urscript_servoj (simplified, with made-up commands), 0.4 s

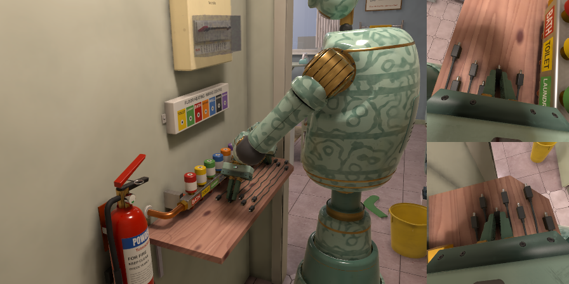R joints 45 32 -81 91 83 -136 23, 379 -274 19, -1 -59 -81, -100 0 0, 12. L joints 45 6 -79 73 88 -149 36, 383 118 18, 1 59 -81, 100 0 0, 12. Torso joints 428. Base. Camera -127 1197 615, 45 -84 -31, -89 -46 -4
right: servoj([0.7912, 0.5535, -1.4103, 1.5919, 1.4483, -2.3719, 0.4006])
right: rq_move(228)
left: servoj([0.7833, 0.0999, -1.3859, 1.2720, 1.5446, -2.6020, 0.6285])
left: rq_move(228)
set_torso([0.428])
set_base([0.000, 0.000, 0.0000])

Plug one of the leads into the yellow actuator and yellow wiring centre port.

right: servoj([0.8169, 0.5775, -1.4143, 1.6747, 1.5538, -2.4653, 0.5095])
right: rq_move(255)
left: servoj([0.8606, 0.1411, -1.4781, 1.3822, 1.7189, -2.6588, 0.7642])
left: rq_move(255)
